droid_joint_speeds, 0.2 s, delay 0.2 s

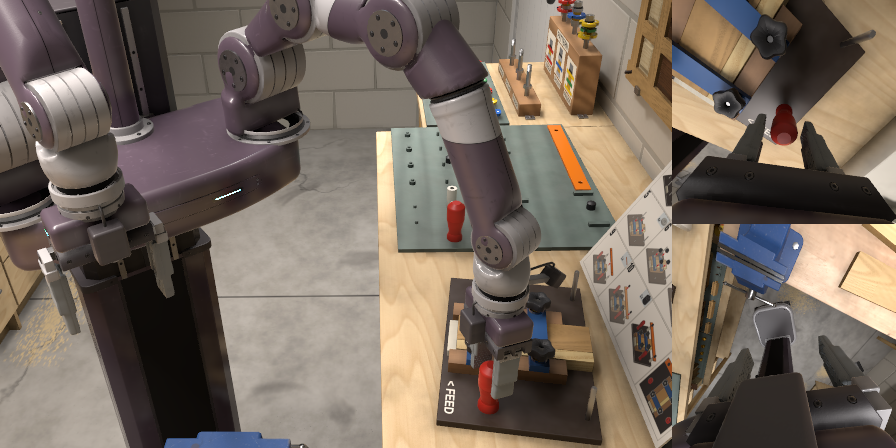R joints -11 -11 34 117 0 39 11, 321 -139 1162, 0 0 -100, 0 -100 0, 94. L joints 12 48 30 76 -1 26 -118, 483 280 938, 0 0 -100, 96 -28 0, 49. Torso joints 862. Base. Camera 957 -245 1630, -72 44 -54, 55 84 -4

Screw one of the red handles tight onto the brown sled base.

[0.00, 0.00, 0.00, 0.00, 0.00, 0.00, 0.00, 0.00, 0.00, -0.03, 0.03, 0.02, -0.03, -0.05, 2.18, 0.47, 0.000, 0.000, 0.000, 0.00]
